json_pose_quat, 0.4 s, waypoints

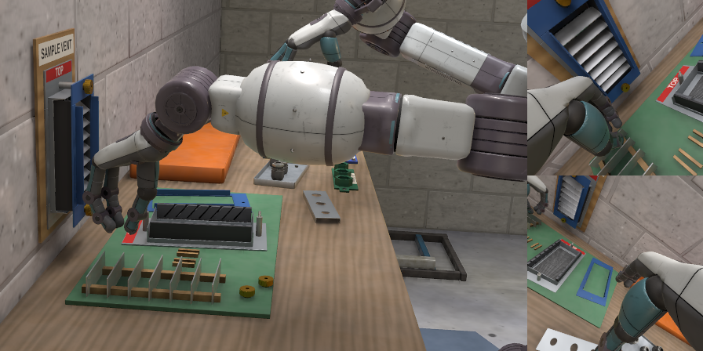R 700 -17 258, 0 0 -100, 100 0 0, 119, tips 21 -14 152, 30 130 154, 6 130 155. L 996 410 100, 5 -3 -100, -92 38 -6, 8, tips 22 -44 153, 30 -73 154, 6 -73 154. Base. Camera 757 1595 512, 1 -96 -26, -100 -3 5
{"right": {"position": [0.700, -0.017, 0.258], "rotation": [0.000, -0.707, -0.707, 0.000], "gripper": 0.119, "thumb": [0.021, -0.014, 0.152], "index": [0.030, 0.130, 0.154], "middle": [0.006, 0.130, 0.155]}, "left": {"position": [0.996, 0.410, 0.100], "rotation": [0.013, -0.555, 0.831, -0.028], "gripper": 0.008, "thumb": [0.022, -0.044, 0.153], "index": [0.030, -0.073, 0.154], "middle": [0.006, -0.073, 0.154]}, "base": [0.000, 0.000, 0.000]}

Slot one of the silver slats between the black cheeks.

{"left": {"position": [1.022, 0.446, 0.092], "rotation": [0.020, -0.665, 0.746, -0.026], "gripper": 0.011, "thumb": [0.022, -0.042, 0.153], "index": [0.030, -0.074, 0.155], "middle": [0.006, -0.074, 0.154]}}
